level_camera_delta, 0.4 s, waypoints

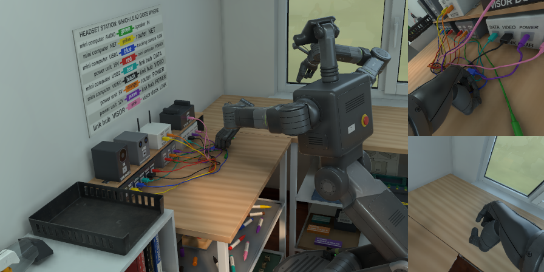R 405 641 2174, -40 91 8, 20 0 98, 6, tips 18 32 107, 18 63 107, 7 44 74, -10 40 66, -21 39 59. L 36 912 2048, -12 98 13, 76 1 64, 0, tips 18 -38 106, 19 -51 107, 7 -44 69, -9 -40 61, -21 -40 55. Base. Camera 907, -2 38 92, 100 6 0

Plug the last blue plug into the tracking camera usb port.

R500500500499501501501t500499500i500500500m500500500r500500500l501500500 L502499499500501500500t501491496i502508495m500500495r500499495l500499497 B500500500
